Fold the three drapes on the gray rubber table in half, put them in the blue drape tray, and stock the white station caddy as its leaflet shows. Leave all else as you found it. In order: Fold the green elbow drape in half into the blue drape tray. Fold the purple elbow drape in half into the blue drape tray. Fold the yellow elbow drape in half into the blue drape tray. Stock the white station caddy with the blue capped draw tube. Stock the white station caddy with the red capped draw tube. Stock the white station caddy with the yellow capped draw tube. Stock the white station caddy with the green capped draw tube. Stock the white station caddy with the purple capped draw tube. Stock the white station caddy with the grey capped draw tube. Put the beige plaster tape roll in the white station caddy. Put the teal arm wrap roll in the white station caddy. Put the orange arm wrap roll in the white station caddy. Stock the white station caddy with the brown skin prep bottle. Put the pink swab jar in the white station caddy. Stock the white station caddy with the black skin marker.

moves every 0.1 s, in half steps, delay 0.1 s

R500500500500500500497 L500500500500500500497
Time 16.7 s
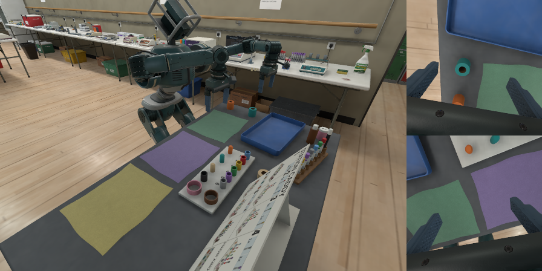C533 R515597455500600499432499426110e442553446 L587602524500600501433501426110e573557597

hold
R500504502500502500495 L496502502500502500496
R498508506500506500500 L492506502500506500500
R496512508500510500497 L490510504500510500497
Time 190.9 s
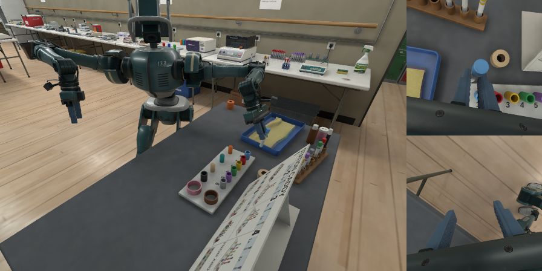C533 R364609443498598482475517595060e312551505 L563619426536587466431500428012e569575516

L474508503
L474510503500498500500
L474510501
L476510501500498500500
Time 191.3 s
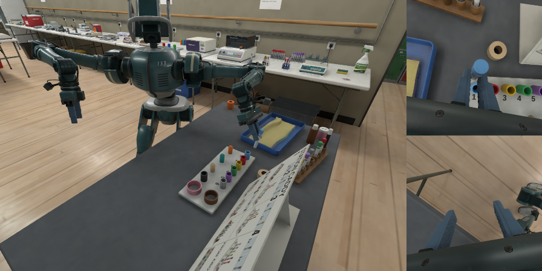C533 R364609443498598482475517595060e312551505 L557621427536587466431500427012e569576515

L480510501
L482508501500498500500
L484508502
L486508500
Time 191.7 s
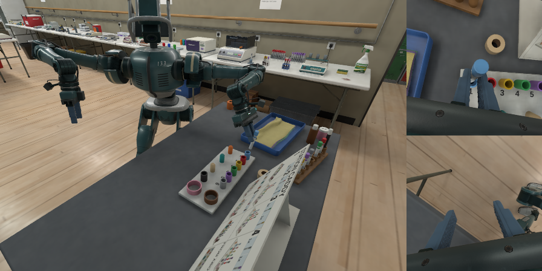C533 R364609443498598482475517595060e312551505 L553623427537587466432500426012e569577512

L490504500
L494502500
hold
hold
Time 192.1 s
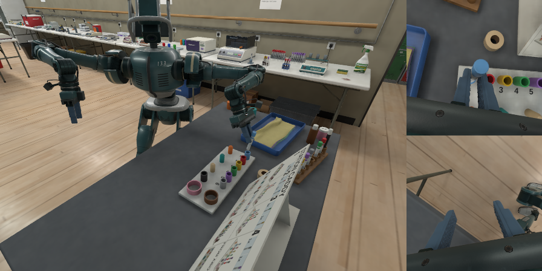C533 R364609443498598482475517595060e312551505 L551624427537587466433500426012e568577511

hold
L500502500498500498500
L500502502496500496500
L498502502496500494500
L498504502494500492500
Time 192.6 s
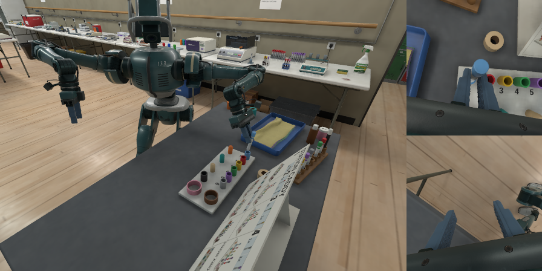C533 R364609443498598482475517595060e312551505 L551624427539585465433500426012e568577512

L498506502492500492500
L498506502490498490500
L498506502490500490500
L496504502492500492500
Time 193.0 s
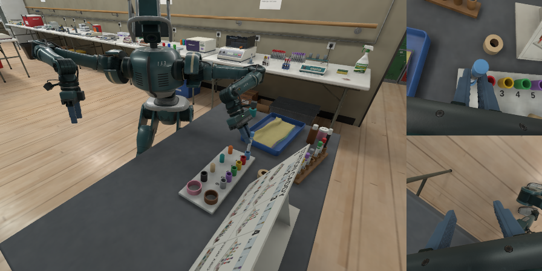C533 R364609443498598482475517595060e312551505 L550625428545580460433500426012e568577512

L498502502494500494500
L498504502496500496500
hold
hold
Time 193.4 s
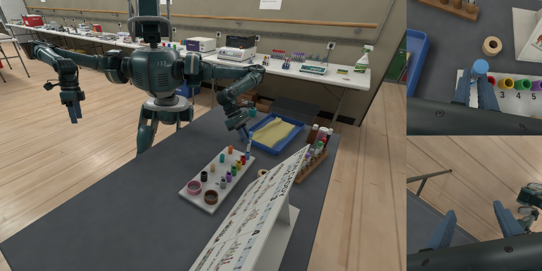C533 R364609443498598482475517595060e312551505 L550626428548576456433500426012e569577512

hold
L500502500
L500504500
L500508500
L500512500
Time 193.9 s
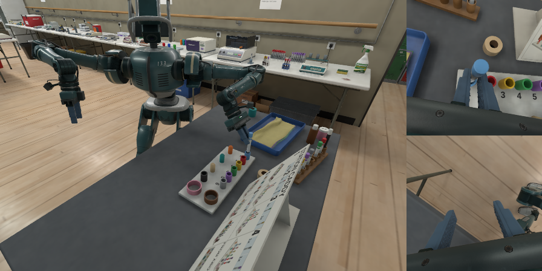C533 R364609443498598482475517595060e312551505 L550627428548576456433500426012e569577512

L500516500
L500516500
L500516500
L500516500
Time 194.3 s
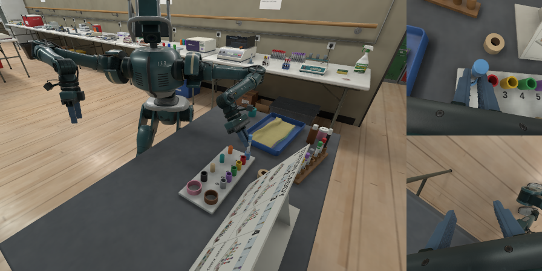C533 R364609443498598482475517595060e312551505 L550630428548576456433500426012e569578512

L500516500
L500512500
L500510500
L500510500
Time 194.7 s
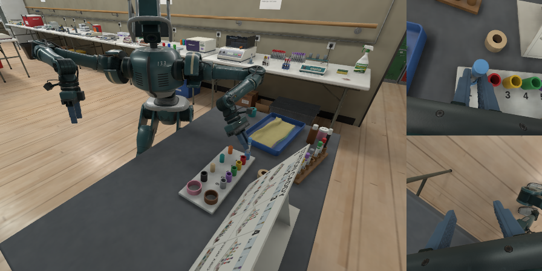C533 R364609443498598482475517595060e312551505 L550633428548576456433500426012e568578512

L500508500
L500508500
L500508500
L500506500
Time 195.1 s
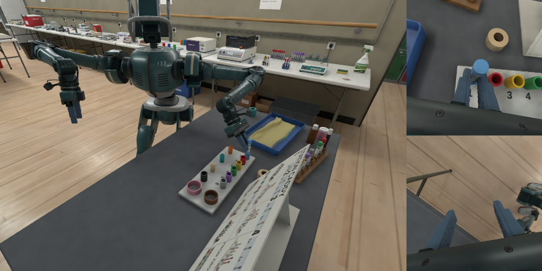C533 R364609443498598482475517595060e312551505 L550635428548576456433500426012e568579511

L500504500
hold
L500502500
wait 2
L500502500502500500515
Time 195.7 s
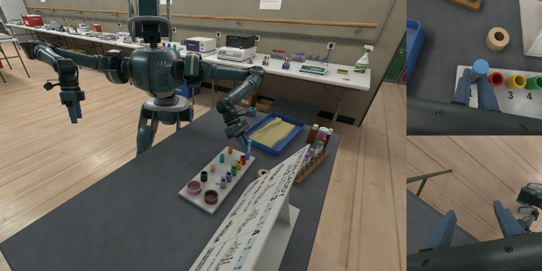C533 R364609443498598482475517595060e312551505 L550636428548576456433500426012e568579511

L500500500
hold
hold
hold
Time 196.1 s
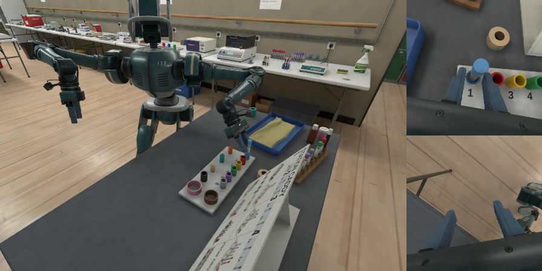C533 R364609443498598482475517595060e312551505 L550636428548576457433500426027e568579511

hold
hold
hold
L498498500
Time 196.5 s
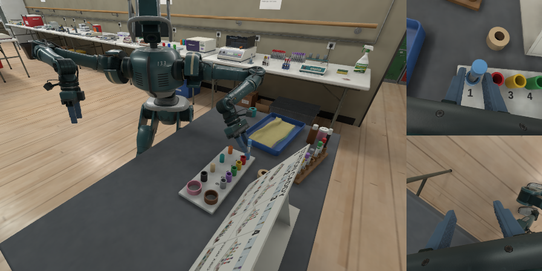C533 R364609443498598482475517595060e312551505 L550636428548576457433500426027e568579511

L496494502
L494488506
L492482510
L490478510
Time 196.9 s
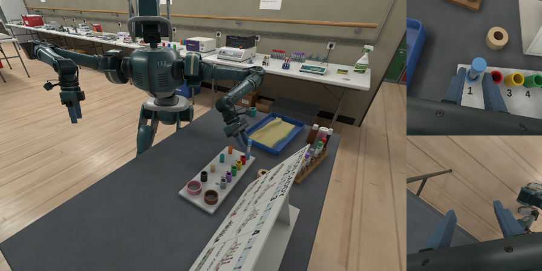C533 R364609443498598482475517595060e312551505 L549634429548577457433500426027e568579511

L490478510
L490482510
L492488506
L496492502
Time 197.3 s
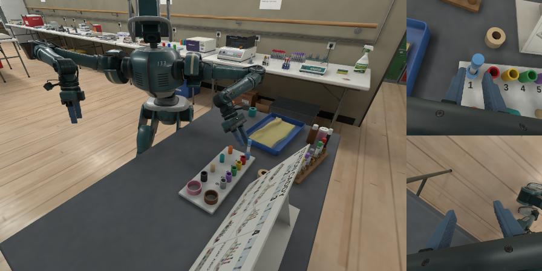C533 R364609443498598482475517595060e312551505 L546630431548576457433500426027e569578512

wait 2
L500500500
hold
L500498500
L500492502
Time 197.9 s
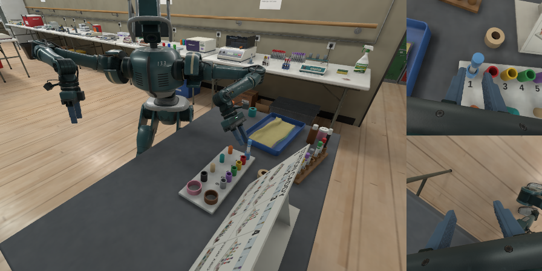C533 R364609443498598482475517595060e312551505 L546629431548576457433500426027e568578512

L502484502
L502478502
L502472502
L502468502
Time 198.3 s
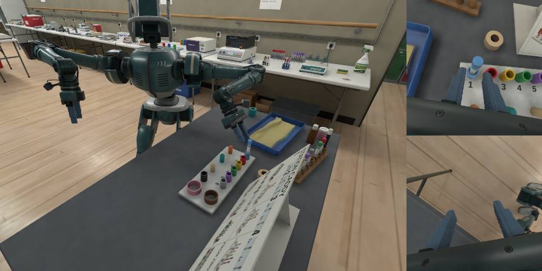C533 R364609443498598482475517595060e312551505 L546626432548576457433500426027e569577513

L502468504
L504470506
L504476504
L506484504
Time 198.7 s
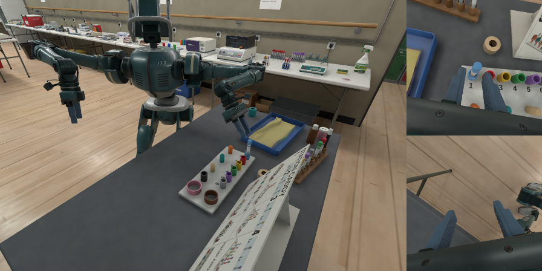C533 R364609443498598482475517595060e312551505 L547618433548576457433500426027e569576514

L508490504
L512494504
L518498505
L524502505
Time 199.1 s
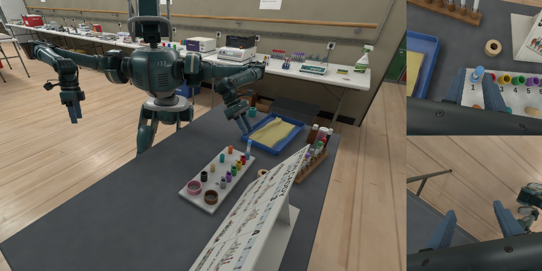C533 R364609443498598482475517595060e312551505 L549616434548576457433500426027e569575516

L532502505500498500500
L540500503
L546500503
L550500503500498500500
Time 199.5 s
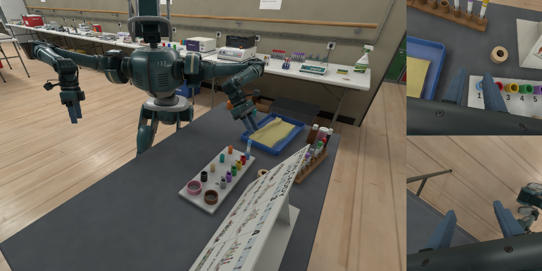C533 R364609443498598482475517595060e312551505 L557616434548576457434500425027e569572521

L554500502
L556500502500498500500
L558500502e499496524
L560500502500496500500
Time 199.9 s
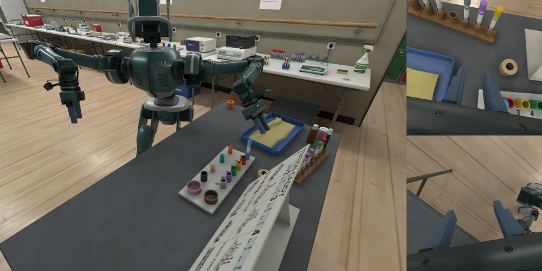C533 R364609443498598482475517595060e312551505 L569616435549577458435500424027e569569527

L560500502
L560500502
L560500502500498500500
L558500502
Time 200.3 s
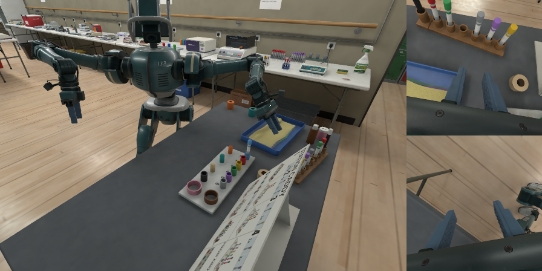C533 R364609443498598482475517595060e312551505 L582616435549577459436500423027e569568531

L554500502
L550500501
L548502501
L548504503
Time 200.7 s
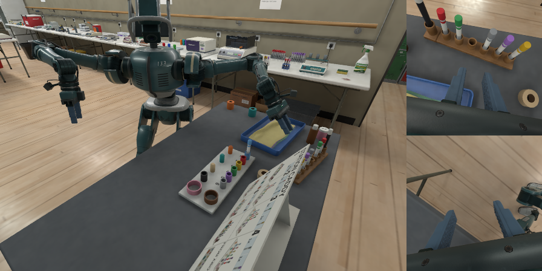C533 R364609443498598482475517595060e312551505 L594617435550577460437500423027e569567532

L550506503
L552510504
L552514502
L552516502
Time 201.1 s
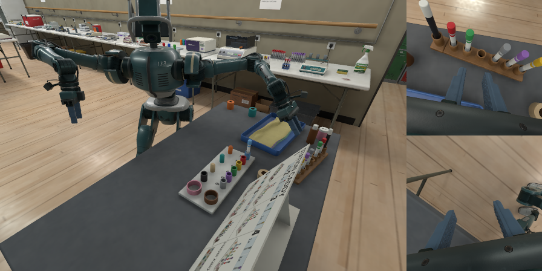C533 R364609443498598482475517595060e312551505 L606619435550577460437500423027e569567532

L550518501
L550520501
L548518503
L544518503
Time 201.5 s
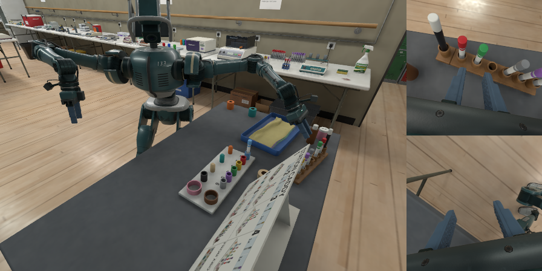C533 R364609443498598482475517595060e312551505 L617623436549577460437500423027e569568530

L538516501
L532514501
L524512501
L516508500
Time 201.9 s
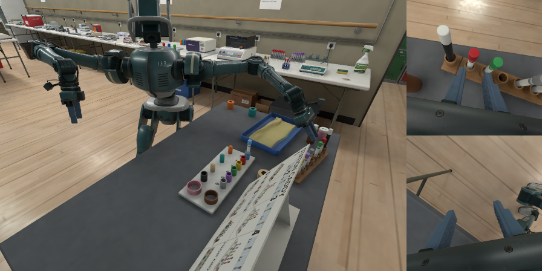C533 R364609443498598482475517595060e312551505 L625626436549577460437500423027e569570527

L510504500
hold
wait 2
L502502500
L504504500
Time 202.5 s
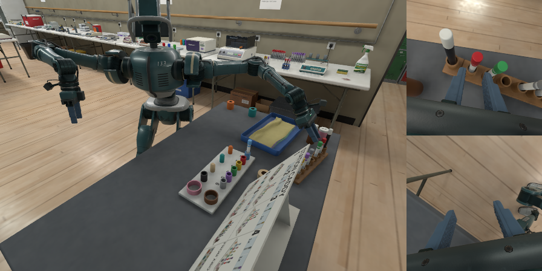C533 R364609443498598482475517595060e312551505 L626627436549577460436500423027e569570526

L504508498
L504510494
L506510494
L508510494
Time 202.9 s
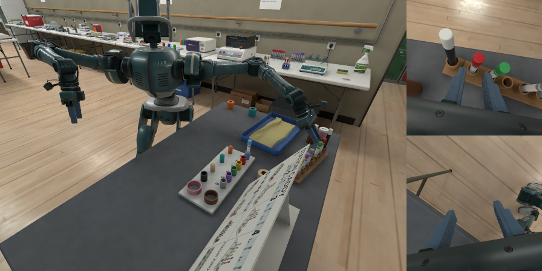C533 R364609443498598482475517595060e312551505 L627629436549577460437500423027e569571525

L508510496
L508510494
L508512494
L508514494
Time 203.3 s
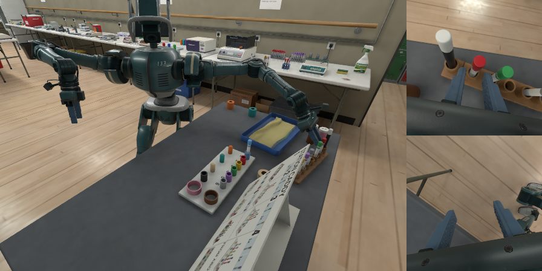C533 R364609443498598482475517595060e312551505 L629631434549577460437500423027e569572523

L508512494
L508512492
L508514492
L508512494
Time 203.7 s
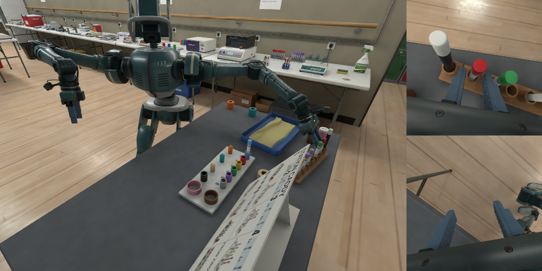C533 R364609443498598482475517595060e312551505 L631634433549577460436500423027e569574520

L506510494498500498500
L506508496
L504506496
L502504498
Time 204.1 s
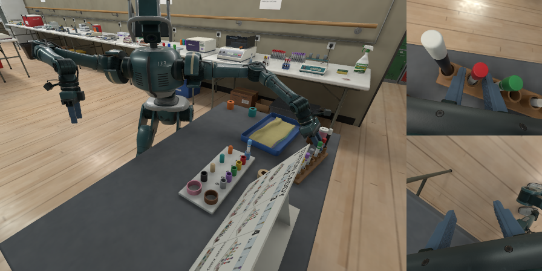C533 R364609443498598482475517595060e312551505 L632637431550576459437500423027e569575518

L502502498
hold
hold
hold
